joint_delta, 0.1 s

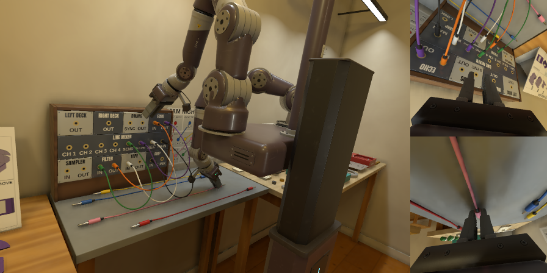R joints -41 72 20 89 130 -39 1, 320 -105 22, 1 -64 -77, 100 2 0, 12. L joints -6 -2 26 134 53 -24 -27, 415 223 334, 59 26 -76, -41 91 -1, 22. Torso joints 832. Base. Camera -372 647 456, 72 -66 -21, -65 -75 12

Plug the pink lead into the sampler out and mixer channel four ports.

R512456513540479505511488 L499499500501501499500500
